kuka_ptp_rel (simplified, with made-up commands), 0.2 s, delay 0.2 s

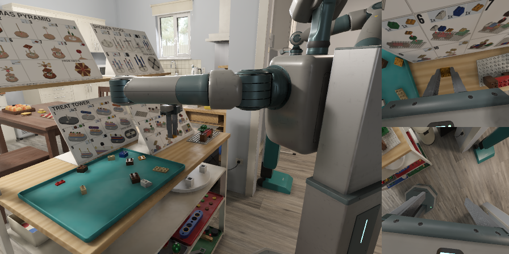R joints -15 130 21 118 125 -74 36, 460 -389 305, 0 0 -100, 0 -100 0, 128. L joints 88 52 -91 106 87 -87 85, 586 307 82, 0 0 -100, 52 -85 0, 31. Torso joints 679. Base. Camera -431 671 458, 87 -40 -30, -42 -91 -1

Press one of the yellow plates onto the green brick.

R: PTP_REL {A1 0.04, A2 -0.01, A3 -0.01, A4 0.05, A5 -0.01, A6 0.00, A7 0.03}
L: PTP_REL {A1 -0.18, A2 -6.10, A3 0.75, A4 -5.60, A5 0.30, A6 -0.40, A7 1.46}
L: GRIP(28.5)
